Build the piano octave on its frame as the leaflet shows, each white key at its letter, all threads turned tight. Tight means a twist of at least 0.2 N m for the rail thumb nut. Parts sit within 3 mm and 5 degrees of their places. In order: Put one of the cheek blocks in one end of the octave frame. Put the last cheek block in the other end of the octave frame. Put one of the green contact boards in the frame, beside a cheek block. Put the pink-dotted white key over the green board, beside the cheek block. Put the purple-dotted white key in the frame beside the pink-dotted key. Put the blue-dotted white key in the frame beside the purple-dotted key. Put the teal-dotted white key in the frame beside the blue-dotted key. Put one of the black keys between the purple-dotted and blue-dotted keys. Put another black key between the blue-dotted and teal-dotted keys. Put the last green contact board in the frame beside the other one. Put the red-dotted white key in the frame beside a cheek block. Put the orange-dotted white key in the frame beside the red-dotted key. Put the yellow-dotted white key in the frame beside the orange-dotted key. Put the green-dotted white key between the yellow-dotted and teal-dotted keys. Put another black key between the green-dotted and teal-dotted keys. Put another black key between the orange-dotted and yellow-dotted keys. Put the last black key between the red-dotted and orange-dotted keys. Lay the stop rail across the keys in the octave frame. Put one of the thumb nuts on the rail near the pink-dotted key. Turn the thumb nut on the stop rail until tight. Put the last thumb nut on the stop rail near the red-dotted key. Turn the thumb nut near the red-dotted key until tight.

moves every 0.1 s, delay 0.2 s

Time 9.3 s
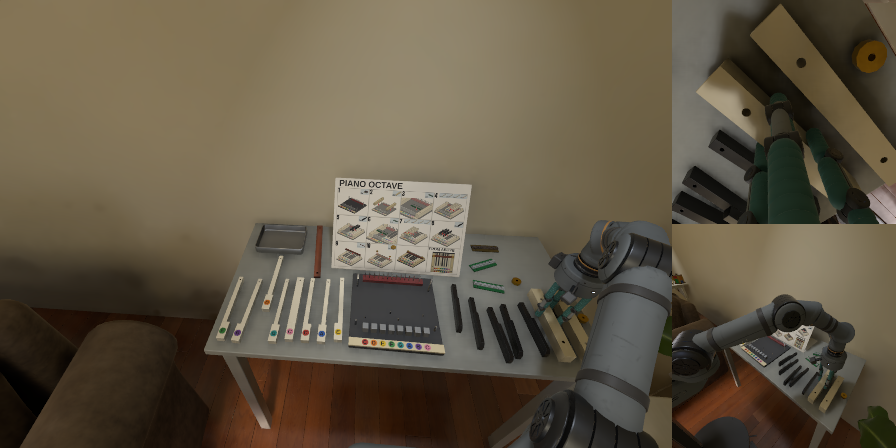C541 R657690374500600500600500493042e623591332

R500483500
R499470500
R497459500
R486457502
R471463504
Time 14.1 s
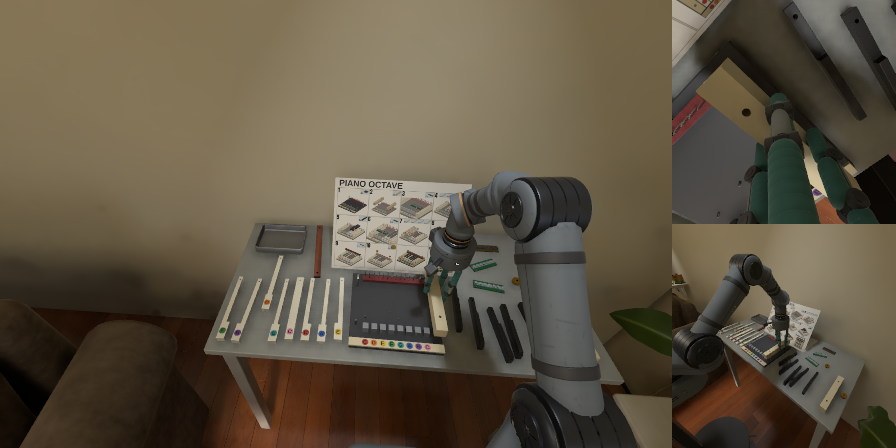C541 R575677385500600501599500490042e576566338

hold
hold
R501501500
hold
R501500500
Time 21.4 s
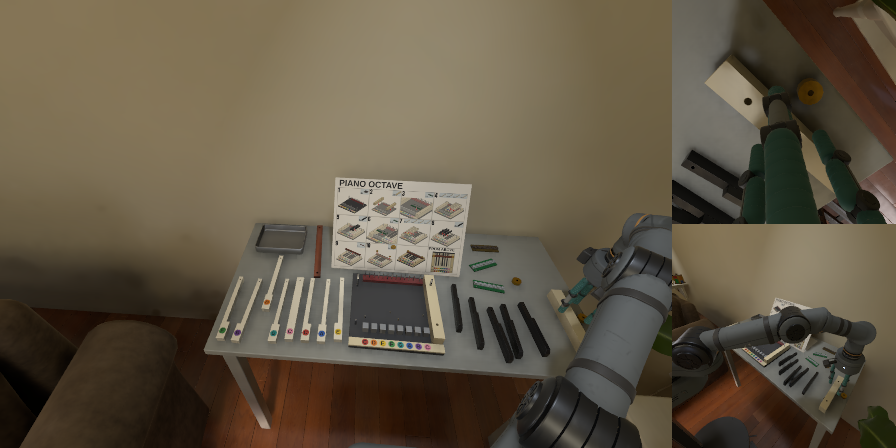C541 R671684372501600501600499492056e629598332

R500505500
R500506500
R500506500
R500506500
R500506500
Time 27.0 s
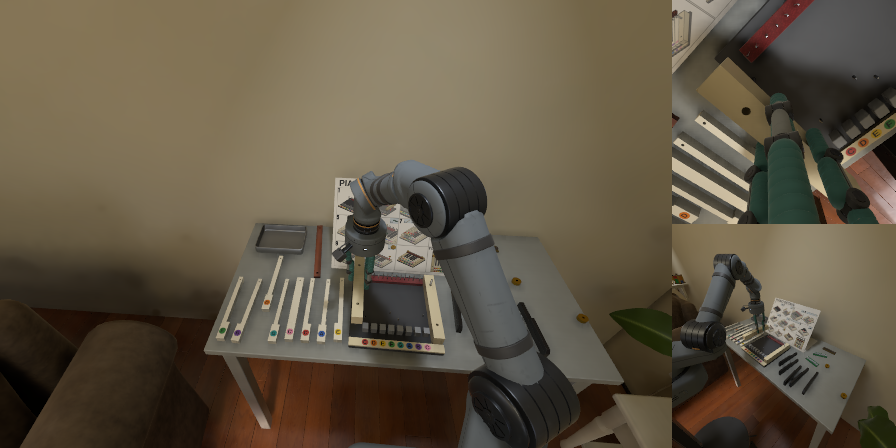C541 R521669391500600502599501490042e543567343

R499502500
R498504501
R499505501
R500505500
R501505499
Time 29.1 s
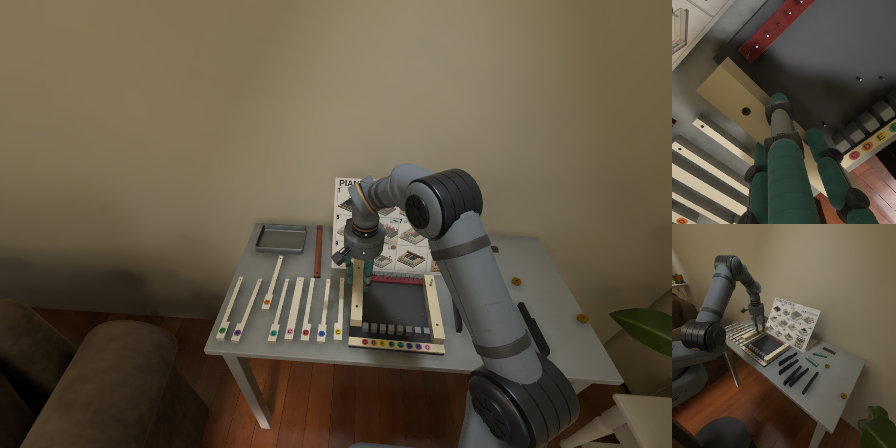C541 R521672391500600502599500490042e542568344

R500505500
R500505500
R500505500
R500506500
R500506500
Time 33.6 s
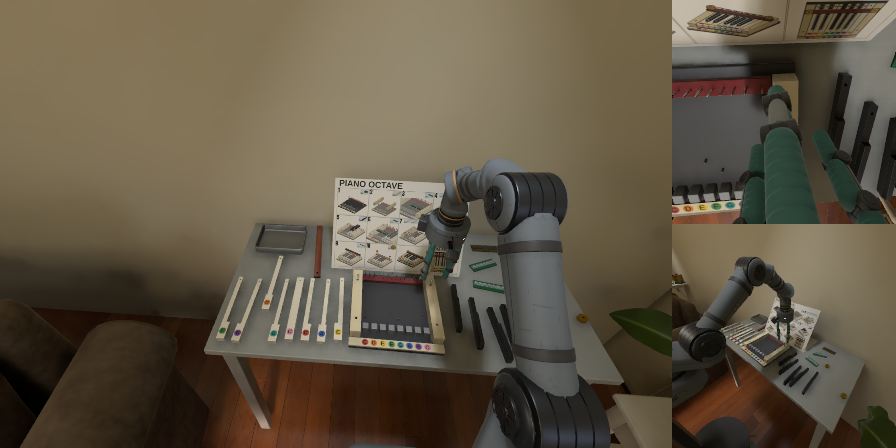C541 R576671398499600501580500560057e575569345

R545501507501482500500
R544500507501482499500
R545500506500482499500
R545501506500483500500
R544505507501483500500
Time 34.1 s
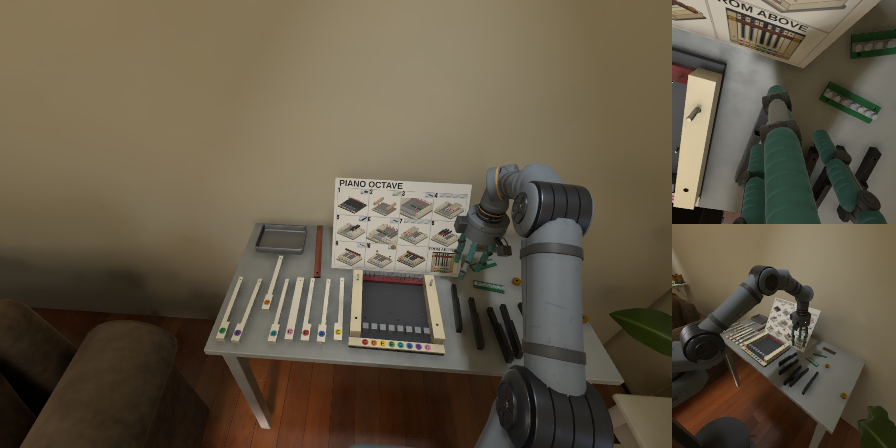C541 R601671401499600501555500583057e588575347

R539511506501484499500
R528519504500489499500
R517524503500493499500
R508523503
R503517502
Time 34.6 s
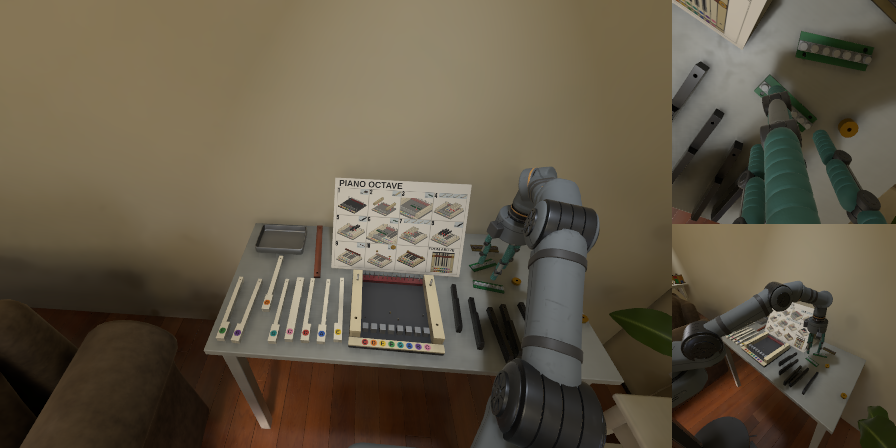C541 R623675403499600500529500596057e600589351

R501508501
hold
hold
hold
R500501500
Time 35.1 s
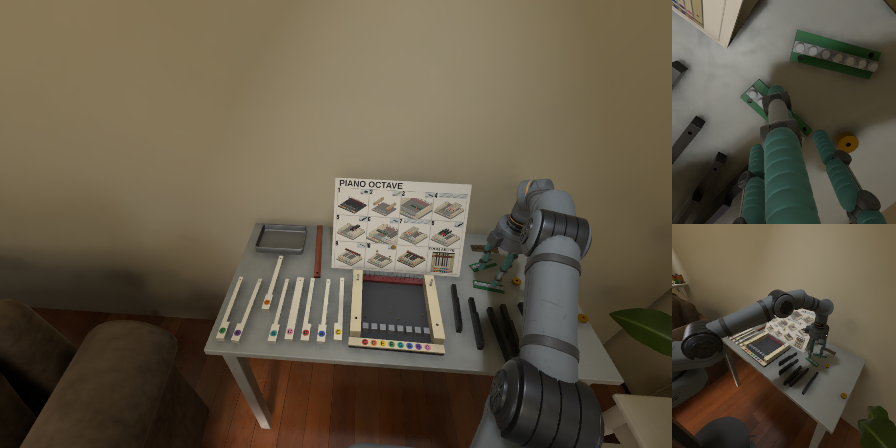C541 R625683404500600500527500596057e601594352

R500503500
R501505499
R501506500
R500506500
R500505500
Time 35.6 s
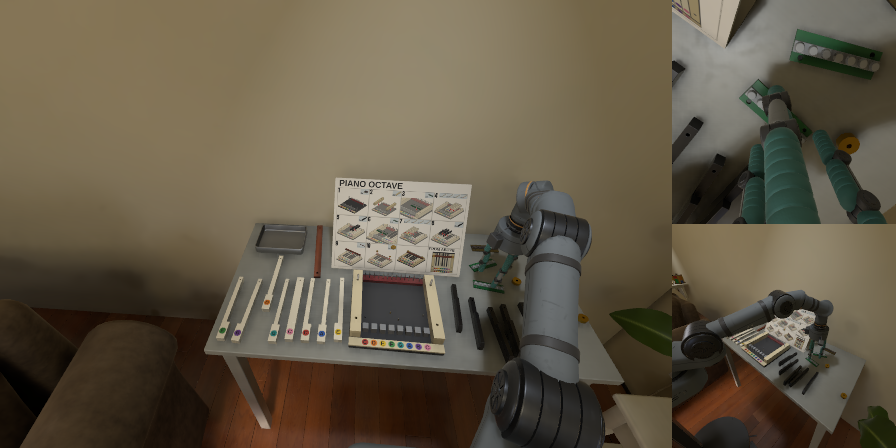C541 R625684404500600500527500596057e601595352

R501506500
R501506500
R500506500500499499500
R500505500
R501505500
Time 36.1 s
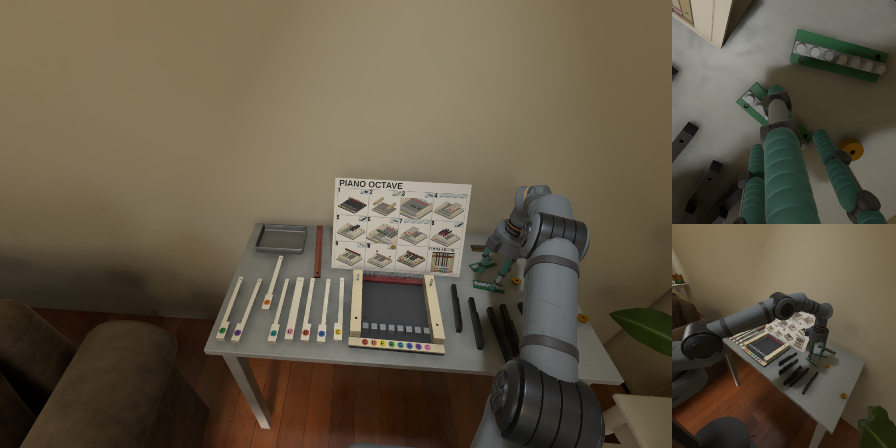C541 R626687404500600500527500596057e601597353

R501505500
R500506500
R500506500
R500506500e502506498
R500505501
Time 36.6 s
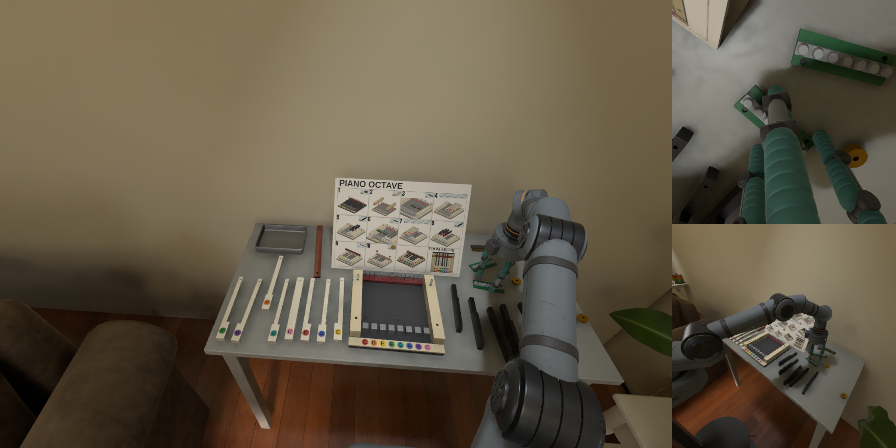C541 R626690404500600500526500597057e601598353

R500505500
R500504500
R500503500
hold
hold
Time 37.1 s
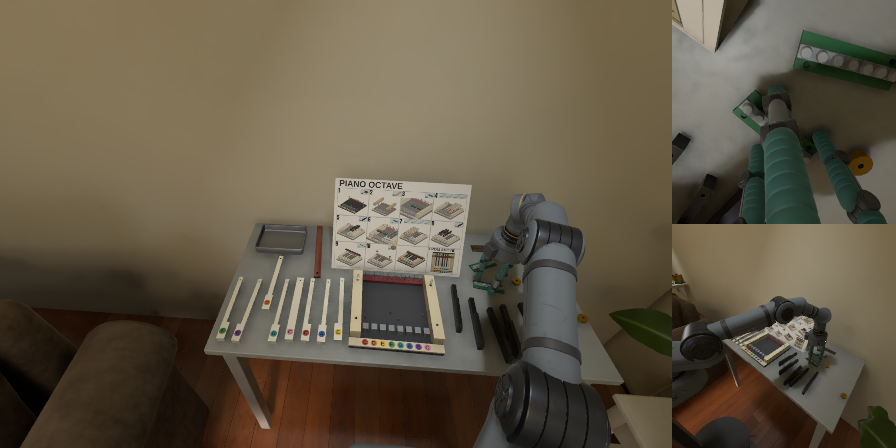C541 R626693404501600500526500597057e602601353

hold
R500499500500500500479
hold
R500500500
hold
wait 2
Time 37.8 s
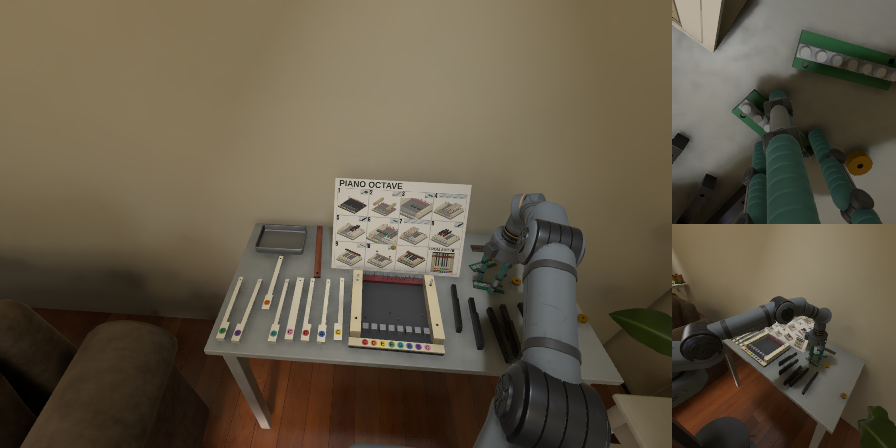C541 R626693404501600500526500597045e602601353

R500500500500500500491
hold
R500496500
R500487500
R500476500
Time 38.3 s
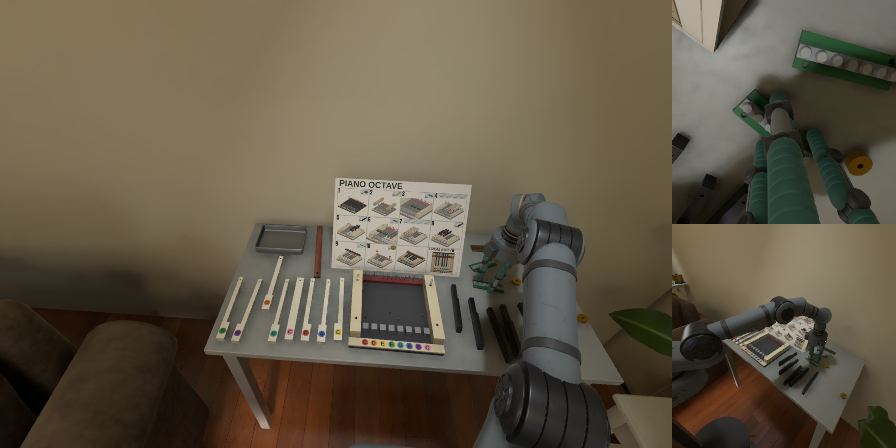C541 R626693404501600500526500597043e602601353

R499466499
R493461496
R483461492500499500500
R471469487500498500500
R461483482499497501500
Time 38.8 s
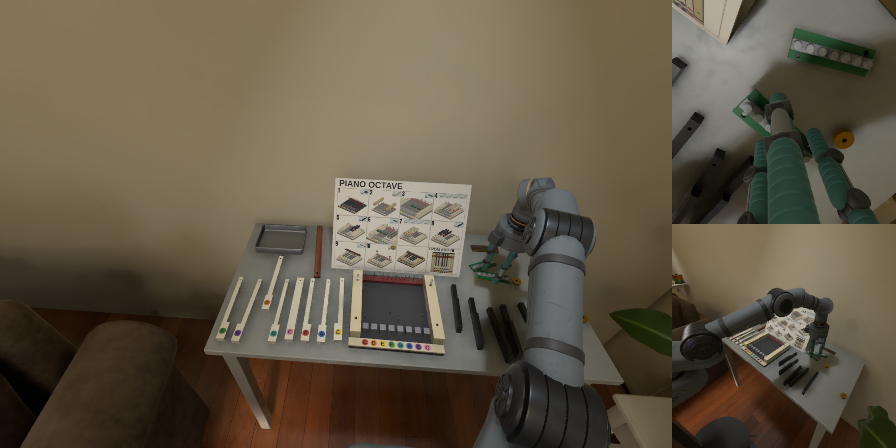C541 R625679403501600501526499597043e601591351

R455494480499497501500
R454499479499497501500
R454500479499497501500
R454500479499497501500
R454500480499497501500
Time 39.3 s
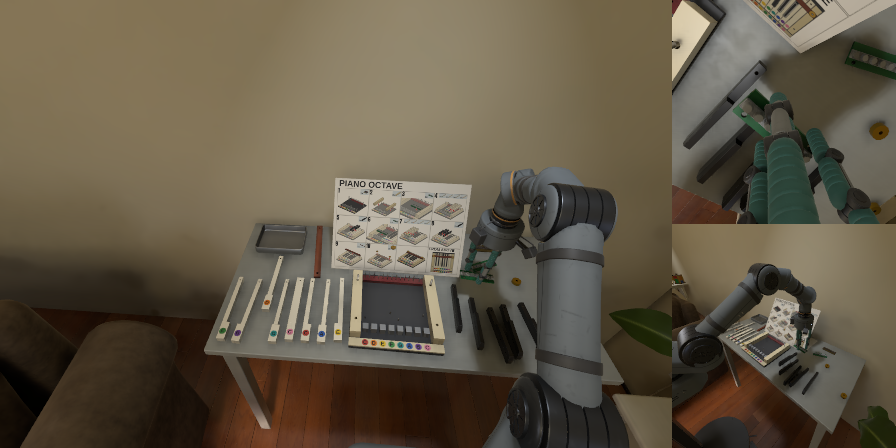C541 R604670395501600502521498598043e590572342

R454500480499497501500e479489488
R454500479499497500500
R454499479499497500500
R455501481499497501500
R458506482499497501500
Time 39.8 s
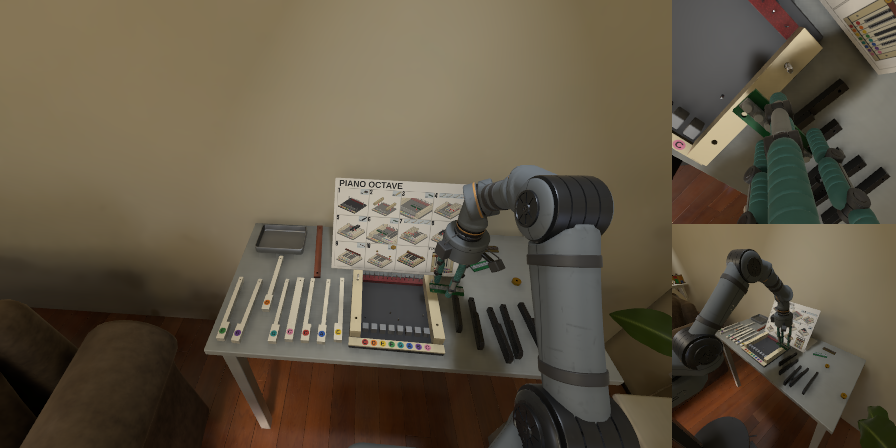C541 R578670384501600501515499599043e578563335

R466514485499497501500
R477521490
R488524494500499501500
R495521497
R499514499
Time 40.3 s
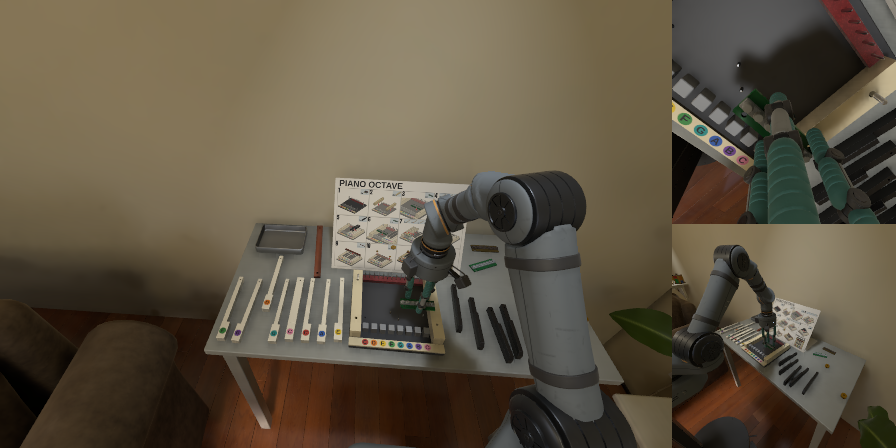C541 R559676375500600500511500599043e567562333

hold
hold
hold
R500500500
R500501500
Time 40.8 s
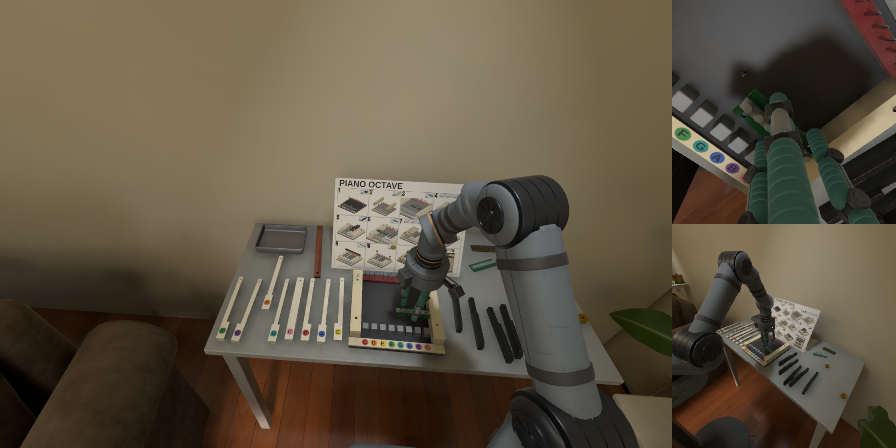C541 R557682375499600500510500599043e566565336

R500504501
R500505501
R500506501
R500506500
R500506500
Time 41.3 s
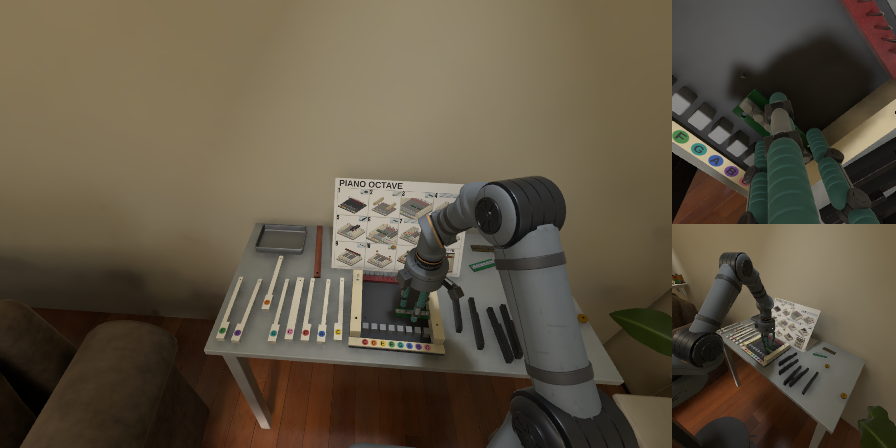C541 R557684375499600500510500599043e566566336

R500505500
R500505500
R500505500
R500506500
R500506500
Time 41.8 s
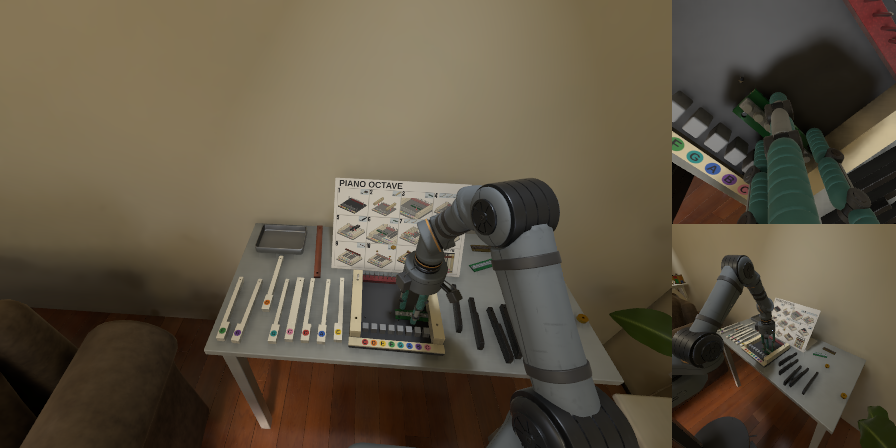C541 R557687375499600500510500599043e565567338

R500505500
R500504500
hold
hold
R500500500500500500500
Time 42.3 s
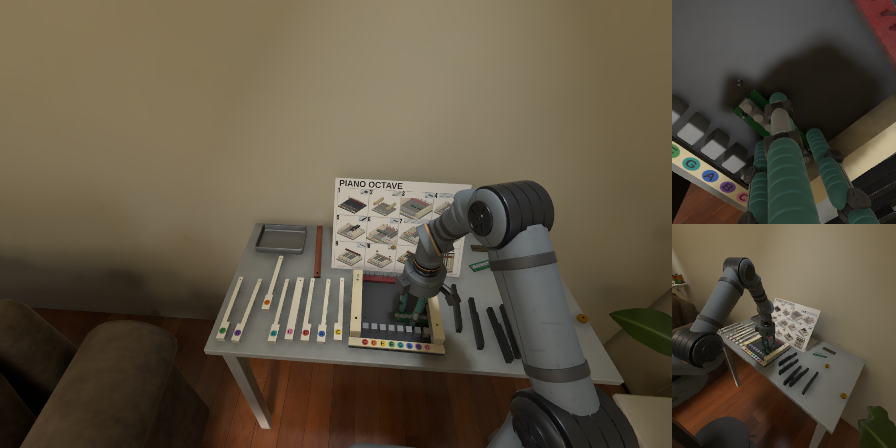C541 R557690375499600500510500599043e565569339

R500500500500500500510
R500500500500500500506
hold
hold
hold
R500494500
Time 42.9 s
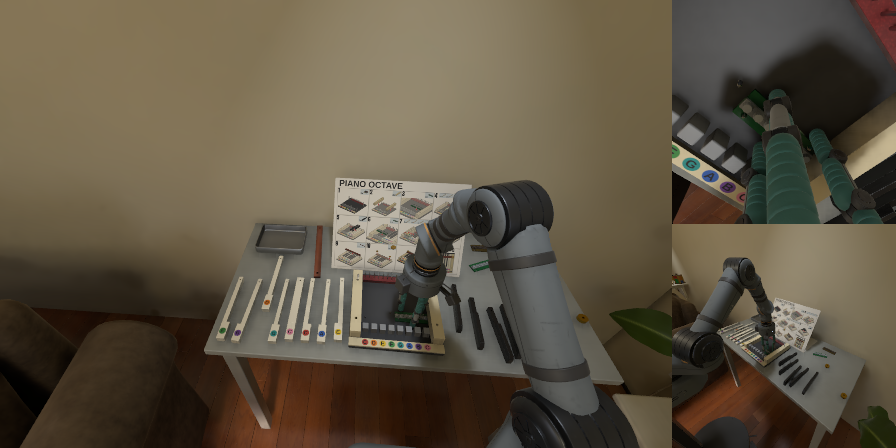C541 R557690375500600500510500599049e565569339

R499484500
R494474500500503500500
R487468500500507500497
R473476501500514500500
R458490501499523500500
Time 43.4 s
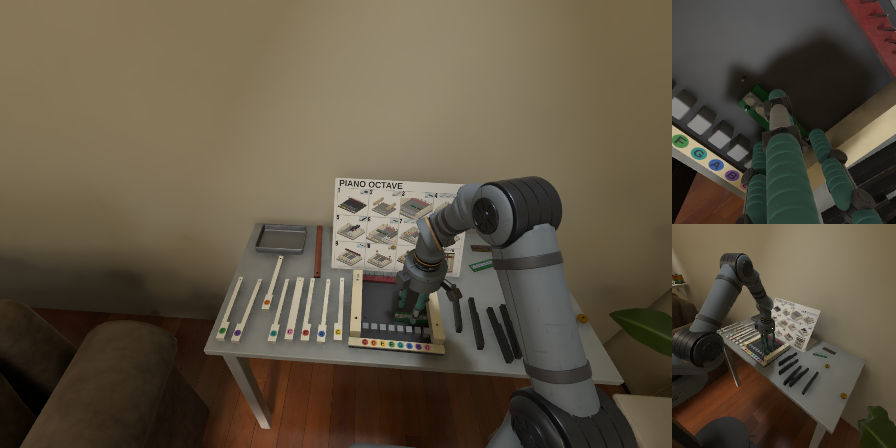C541 R556683375499600501512499599049e565565336

R448499502499528499500e468506504
R446501502500528499500
R447500501500528500500
R447500501500529501500
R447500502500529501500
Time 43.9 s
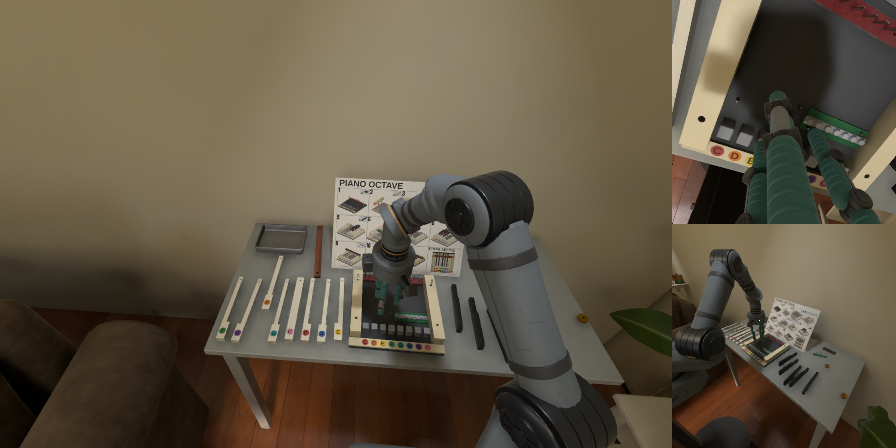C541 R534677376500600500551499586046e551563335

R448500501500528501500
R448500501501528501500
R447500501501528500500
R447500502500528500500
R447500502500528501500
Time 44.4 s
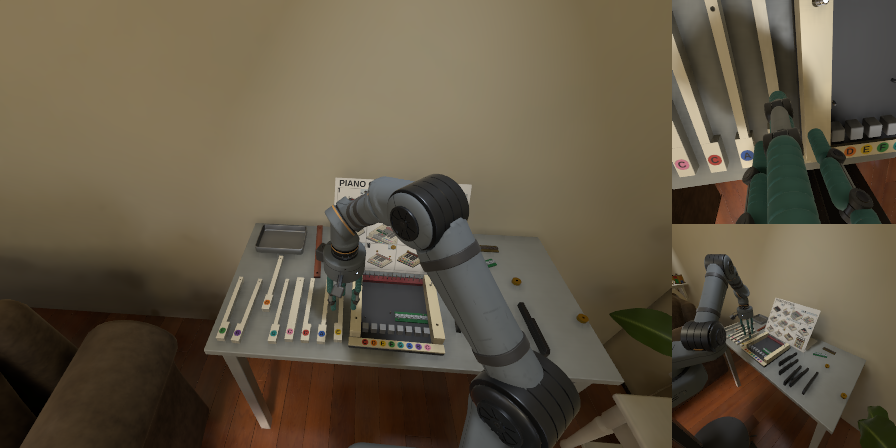C541 R505677377499600500588500547046e533567338

R452502502501526501500
R457505501501523500500
R471510501501516500500
R486515501501508501500
R497512501
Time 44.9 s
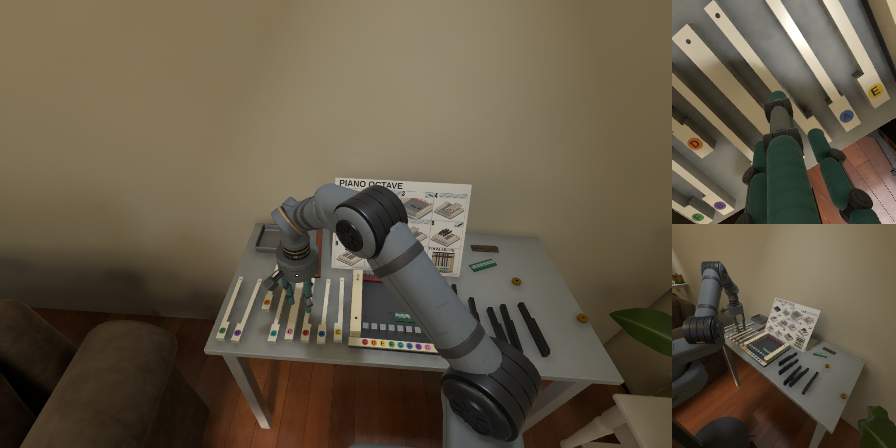C541 R478677378500600500600500499046e513574341

R500505500500500501500
hold
hold
hold
R500501500
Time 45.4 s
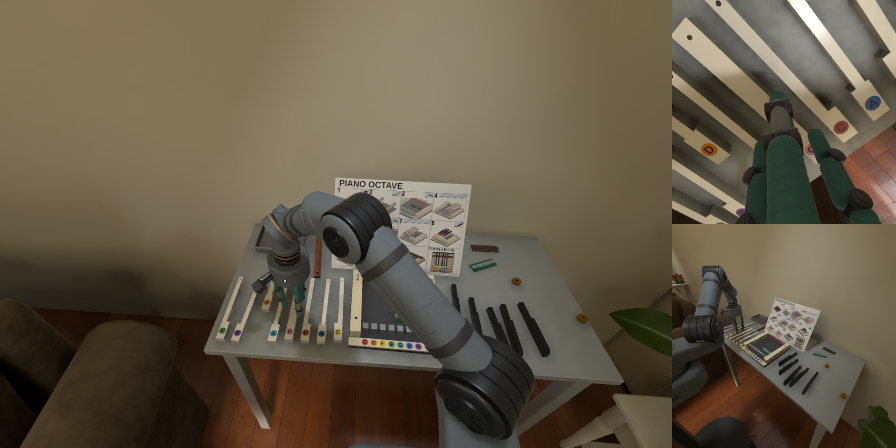C541 R474682378499600500600501491046e510578342

R499504500
R499506500
R500506500
R500505500
R500505500
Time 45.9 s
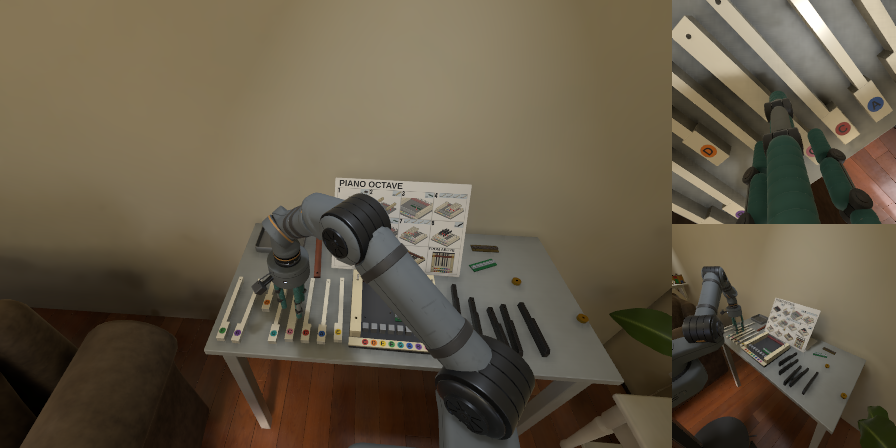C541 R474683378499600500600501492046e510579342

R499506500
R499506500
R499505500
R500505500
R500506500
